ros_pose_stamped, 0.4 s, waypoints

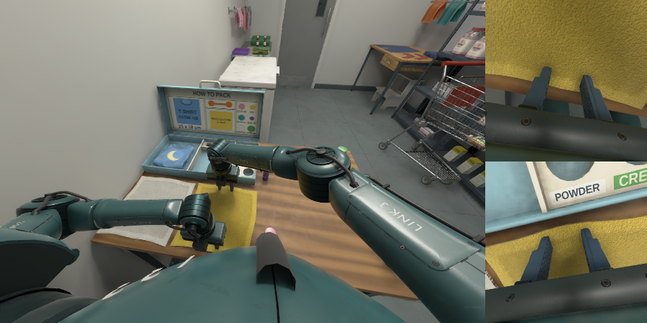R 486 133 18, 7 -1 -100, -1 -100 1, 39. L 270 139 17, 0 0 -100, 0 -100 0, 39. Base. Head 8 45. Camera 110 11 556, 70 10 -71, 14 -99 0
right_pose: {position: {x: 0.4862, y: 0.1330, z: 0.0178}, orientation: {x: 0.999, y: -0.005, z: 0.035, w: 0.006}}
right_gripper: {position: 0.0395}
left_pose: {position: {x: 0.2696, y: 0.1385, z: 0.0166}, orientation: {x: -1.000, y: 0.001, z: -0.002, w: 0.002}}
left_gripper: {position: 0.0394}
base: {forward: 0.0000, left: 0.0000, turn_left: 0.000}
head: {pan: 0.140, tilt: 0.785}

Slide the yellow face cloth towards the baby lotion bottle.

right_pose: {position: {x: 0.4862, y: 0.1330, z: 0.0115}, orientation: {x: 0.999, y: -0.005, z: 0.035, w: 0.006}}
left_pose: {position: {x: 0.2696, y: 0.1385, z: 0.0116}, orientation: {x: -1.000, y: 0.001, z: -0.002, w: 0.002}}
base: {forward: 0.0001, left: -0.0002, turn_left: 0.000}
head: {pan: 0.142, tilt: 0.785}
